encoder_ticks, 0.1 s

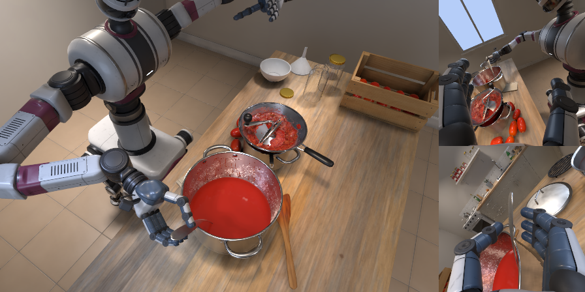R joints 111 82 83 127 11 55 37, 674 -407 248, 97 -16 -19, -24 -72 -66, 28, tips 0 -23 145, 23 23 147, 0 23 147, -23 23 147. L joints 144 80 68 92 2 -88 -10, 475 311 409, -15 -99 -7, -90 16 -41, 126, tips 0 76 145, 23 -74 147, 0 -74 147, -23 -74 147. Torso joints 123. Camera 874 -588 869, -32 55 -77, 86 52 1
3317,2977,2995,3498,2169,2676,2470,28,0,-23,145,23,23,147,0,23,147,-23,23,147,3687,2956,2817,3095,2072,1050,1929,126,0,76,145,23,-74,147,0,-74,147,-23,-74,147,123

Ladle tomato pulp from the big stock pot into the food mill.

3314,2979,2994,3499,2161,2670,2474,13,0,-15,142,23,18,145,0,18,145,-23,18,145,3687,2956,2817,3095,2072,1050,1929,126,0,76,145,23,-74,147,0,-74,147,-23,-74,147,123
